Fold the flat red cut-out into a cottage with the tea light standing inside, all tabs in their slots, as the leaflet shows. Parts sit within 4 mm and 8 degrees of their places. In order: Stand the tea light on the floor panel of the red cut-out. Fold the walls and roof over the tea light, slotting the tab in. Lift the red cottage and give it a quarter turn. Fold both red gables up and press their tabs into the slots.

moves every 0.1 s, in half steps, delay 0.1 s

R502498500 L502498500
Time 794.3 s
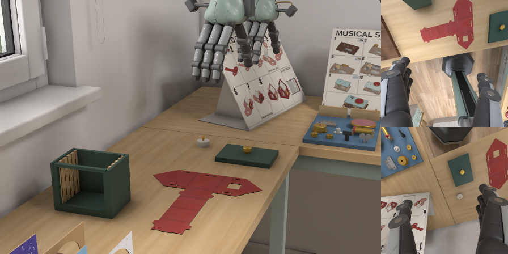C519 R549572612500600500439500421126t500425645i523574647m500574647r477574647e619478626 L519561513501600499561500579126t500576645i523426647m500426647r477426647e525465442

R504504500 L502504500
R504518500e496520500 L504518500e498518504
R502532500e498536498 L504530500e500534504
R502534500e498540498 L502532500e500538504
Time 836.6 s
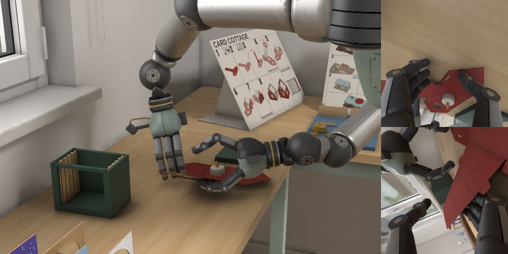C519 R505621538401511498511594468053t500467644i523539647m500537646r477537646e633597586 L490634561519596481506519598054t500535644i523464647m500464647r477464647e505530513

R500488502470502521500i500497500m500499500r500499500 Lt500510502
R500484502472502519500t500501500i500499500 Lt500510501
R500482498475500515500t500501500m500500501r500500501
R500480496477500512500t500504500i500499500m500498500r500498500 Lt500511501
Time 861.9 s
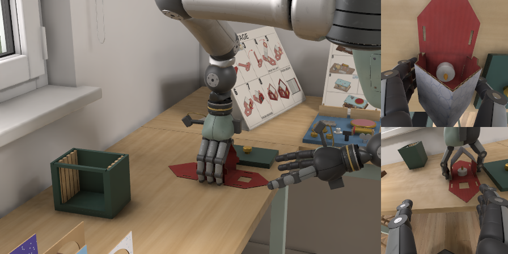C519 R550627536409534524530512595126t500425645i523574647m500574647r477574647e691595528 L518636563500600500543500590093t500556645i523444647m500445647r477446647e496523504

Lt500492500i500511500m500511500r500511500
Lt500494500i500510500m500509500r500505500
Lt500507500i500504500m500499500r500499500
Lt500500501i500500499m500501500r500502500
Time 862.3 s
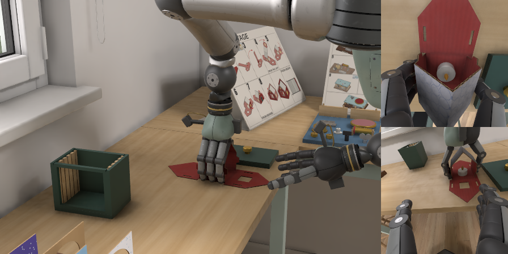C519 R550627536409534524530512595126t500424645i523574647m500574647r477574647e691595528 L518636563500600500543500590079t500551645i523454647m500454647r477454647e496523504

Lt500489500i500503500m500505500r500507500
Lt500478499i500507500m500511500r500512500
Lt500478498i500509499m500511499
Lt500477498i500513499m500515499r500516499
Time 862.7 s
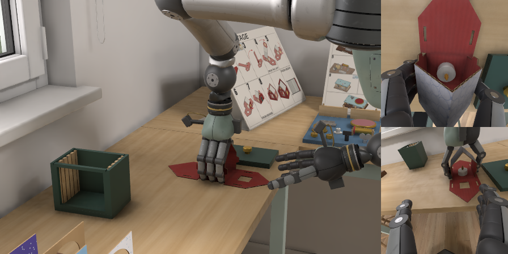C519 R550627536409534524530512595126t500424645i523574647m500574647r477574647e691595528 L518636563500600500543500590077t500549645i523454647m500455647r477455647e496523504

Li500514499
Lm500516498
Li500513499
hold
hold
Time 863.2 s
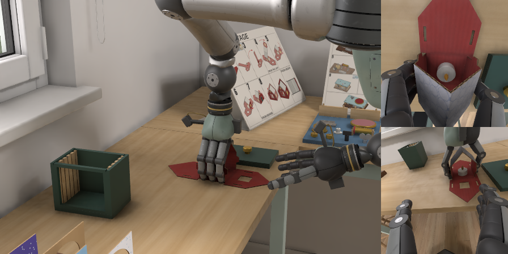C519 R550627536409534524530512595126t500424645i523574647m500574647r477574647e691595528 L518636563500600500543500590076t500549645i523455647m500455647r477455647e496523504

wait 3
L500492498
L500486498
L502476498
L502464498500498500500
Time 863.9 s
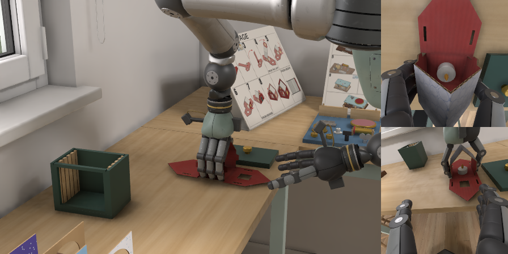C519 R550627536409534524530512595126t500424645i523574647m500574647r477574647e691595528 L518633562500600500543500590076t500549645i523455647m500455647r477456647e496522503

L502452498500492500500
L500446496500484500500
L497450486500476500500
L495458474500468500500
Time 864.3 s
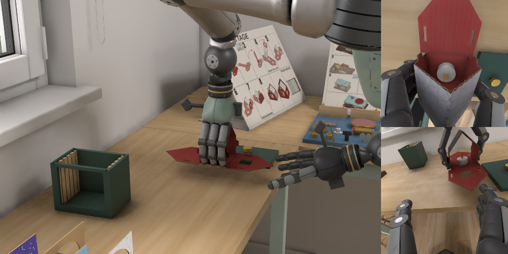C519 R550627536409534524530512595126t500424645i523574647m500574647r477574647e691595528 L517623561500600500532500595076t500549645i523455647m500455647r477456647e494516500

L492466463500464500500
L489474453498462500500
L489480453500464500500e478488460
L489482455500464500500
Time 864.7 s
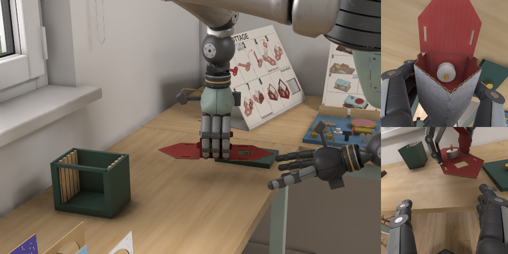C519 R550627536409534524530512595126t500424645i523574647m500574647r477574647e691595528 L515617552500600500505500600076t500549645i523455647m500455647r477456647e489513491

L492486465500464500500
L496490476500462498500
L499496488500454498500
L500498496498442500500e498504498
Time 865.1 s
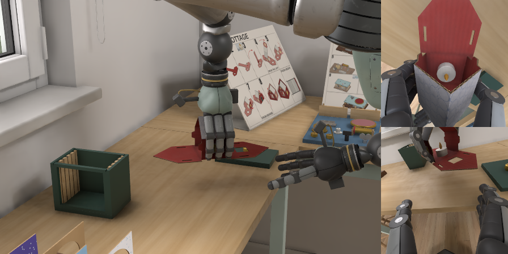C519 R550627536409534524530512595126t500424645i523574647m500574647r477574647e691595528 L514615547500600500474500597076t500549645i523455647m500455647r477456647e486513486

L500498500500432500500e505490506
L502498500500424500500
L502498498500420500500
L500500498500422500500e502500504
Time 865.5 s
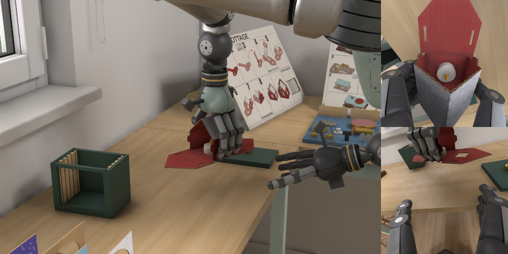C519 R550627536409534524530512595126t500424645i523574647m500574647r477574647e691595528 L514615547500600500427500568076t500549645i523455647m500455647r477456647e486514486

L500500500500428500500e505486506
L502498500500438500500
L502498498500464500500
L502498498
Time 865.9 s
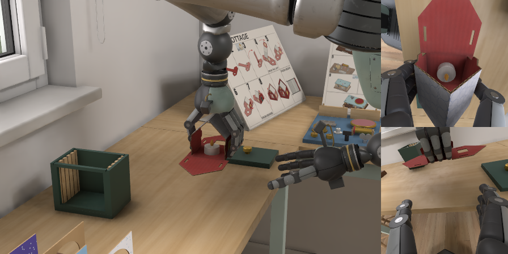C519 R550627536409534524530512595126t500424645i523574647m500574647r477574647e691595528 L514615547500600499405500530076t500549645i523455647m500455647r477456647e486513486

hold
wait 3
L500498500
hold
hold
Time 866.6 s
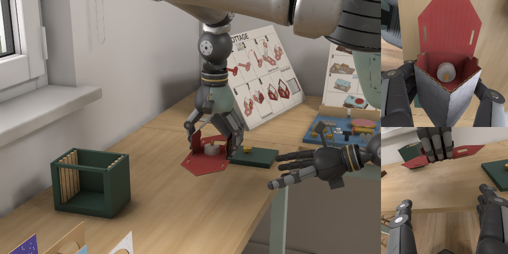C519 R550627536409534524530512595126t500424645i523574647m500574647r477574647e691595528 L513615547500600499405500530076t500549645i523455647m500456647r477456647e486513486

hold
R486500503
R469500509
R445500516500498500500
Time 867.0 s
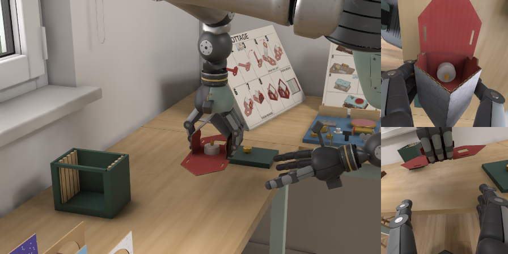C519 R547627537409533524530512595126t500424645i523574647m500574647r477574647e688597528 L514615547500600499405500530076t500549645i523455647m500456647r477456647e486513486

R428500522
R420498524500498500500e423540514
R424500522e427534516
R435500517e435528511
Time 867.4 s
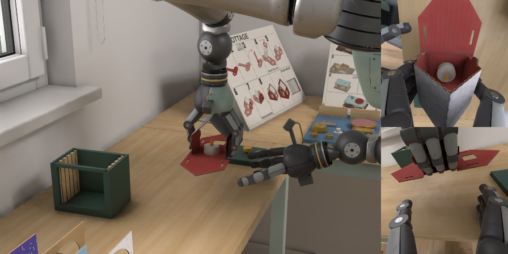C519 R530627542409533523529512595126t500424645i523574647m500574647r477574647e672605530 L513615547500600500405500530076t500549645i523455647m500456647r477456647e486513486

R449500513 L504500498
R465500510 L504506500
R479500506 L502514500
L500526498
